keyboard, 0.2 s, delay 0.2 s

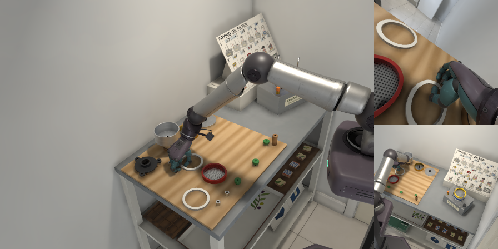R -92 903 934, 0 100 0, -76 0 -65, 9, tips 18 30 106, 18 65 107, 7 43 74, -10 40 66, -21 39 60. Base. Camera 1769, -5 59 81, 100 8 0

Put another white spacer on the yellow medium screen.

> x8 index 0 -3 1
